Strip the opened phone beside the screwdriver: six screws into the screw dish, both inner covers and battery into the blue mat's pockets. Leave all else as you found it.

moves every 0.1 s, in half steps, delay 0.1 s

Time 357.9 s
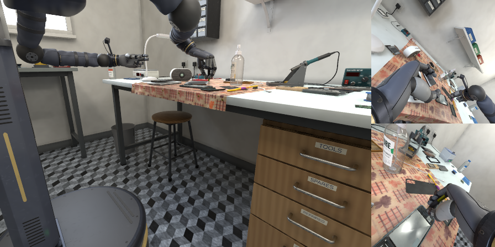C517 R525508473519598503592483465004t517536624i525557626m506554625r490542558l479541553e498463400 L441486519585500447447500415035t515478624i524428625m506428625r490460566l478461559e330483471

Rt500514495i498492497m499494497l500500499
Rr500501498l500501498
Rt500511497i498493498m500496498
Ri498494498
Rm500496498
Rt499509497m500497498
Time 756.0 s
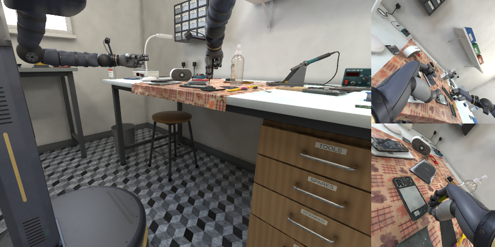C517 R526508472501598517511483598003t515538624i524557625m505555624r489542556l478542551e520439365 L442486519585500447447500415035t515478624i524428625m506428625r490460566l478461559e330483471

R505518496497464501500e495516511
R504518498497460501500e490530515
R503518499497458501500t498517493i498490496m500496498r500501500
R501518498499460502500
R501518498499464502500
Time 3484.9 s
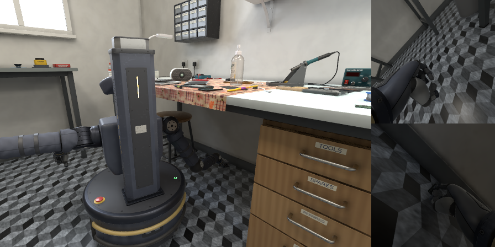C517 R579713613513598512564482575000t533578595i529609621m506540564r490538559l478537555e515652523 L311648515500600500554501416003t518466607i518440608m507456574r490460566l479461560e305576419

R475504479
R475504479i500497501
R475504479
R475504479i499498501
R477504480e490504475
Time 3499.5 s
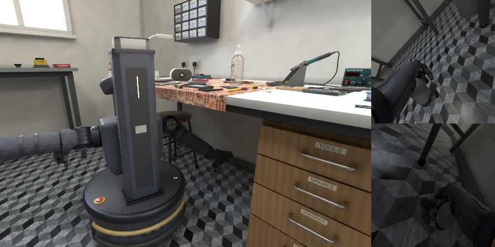C517 R565711606497600505448494585009t518529607i518561608m506544567r490541559l478540554e538632529 L311648515499600500554501416003t518466607i518440608m507456574r490460566l479461560e305576419

hold
hold
hold
hold
hold
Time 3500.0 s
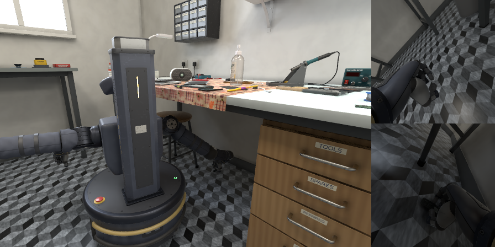C517 R565711606497600505448494585009t517529607i518561608m506544567r490541560l478540554e538632529 L311648515499600500554501416003t518466607i518440608m507456574r490460566l479461560e305576419

R500490500
R498482499
R500478500
R499478497e513486484
R497476491e515484474
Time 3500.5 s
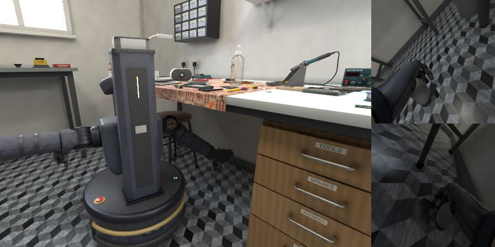C517 R565707606497600505448494585009t517529607i518561608m506544567r490541560l478540554e539630527 L311648515499600500554501416003t518466607i518440608m507456574r490460566l479461560e305576419

R493474481
R487472468
R483470456
R482470450
R483470449
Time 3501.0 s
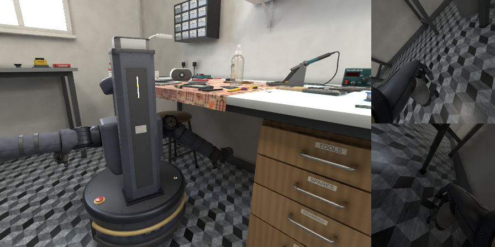C517 R561699598497600505448495585009t517529607i518561608m506544567r490541560l478540554e543626514 L311648515499600500554501416003t518466607i518440608m507456574r490460566l479461560e305576419

R483470449
R482470450
R481468452e480506439
R482468450t500501498i500497499m500500501l501500501e466524442
R482470450e461528446
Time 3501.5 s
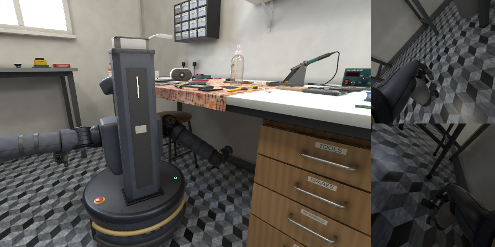C517 R556690584498600505448494585009t517529607i518561608m506544567r490541560l478540554e541623496 L311648515499600500554501416003t518466607i518440608m507456574r490460566l479461560e305576419

R482470450e459528452
R482470450e456530457
R480470449e457526460
R481470452e460518462
R482470450e461516465
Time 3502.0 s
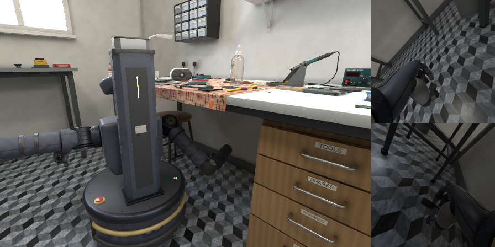C517 R551682570497600505448494585009t517529606i518562609m506544568r490541560l479540555e530631482 L311648515499600500554501416003t518466607i518440608m507456574r490460566l479461560e305576419

R482470450e466506461
R483472453
R490484472
hold
R500500500
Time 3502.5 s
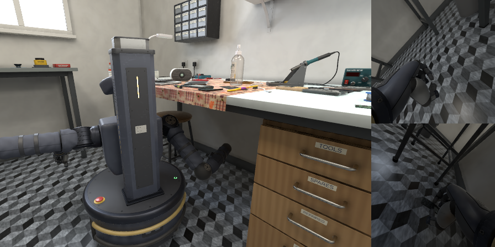C517 R547675559497600505448494585009t517529606i518562609m506544568r490541560l479540555e522632472 L311648515499600500554501416003t518466607i518440608m507456574r490460566l479461560e305576419

hold
hold
R497500505 B499500499
R495500508 L501500503 B498500497
R492500512 L501500506500502500500 B496500494
R492500516500498500500 L503500507 B494500492
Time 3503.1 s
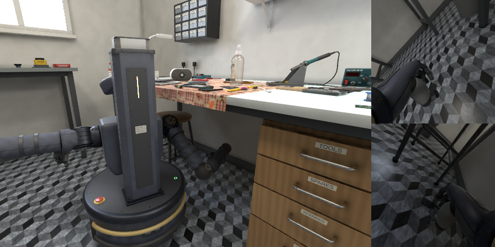C517 R547675559497600505448495585009t517529606i518562609m506544568r490541560l479540555e522632472 L312648516500600500554501416003t518466607i518440608m507456574r490460566l479461560e305576420

R489500521 L505500508500502500500 B492500490
R483500527500498500500 L503500509 B491500489
R478500534500496500500 L502500508500502500500 B490500487
R477500540500496500500 L501498506 B488500485
R475500543502496501500 L503498507 B487500483
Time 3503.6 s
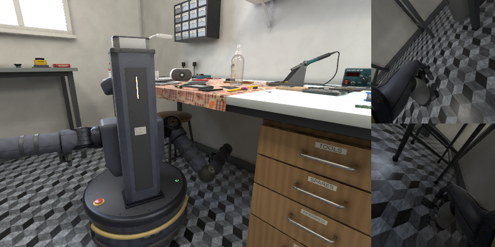C517 R549675557497600504449495586009t517529606i518562609m506544568r490541560l479540555e526633469 L316648519500600500548500412003t518466607i518440608m507456574r490460566l479461560e303577423

R472500546502494501500 L503500507500502500500 B486500483
R470500550500494500500 L501500506 B485500482
R467498555501494498500 L501500503 B485500481
R466500557501492498500 L502500504 B485500480
R466500557500492500500 B484500480
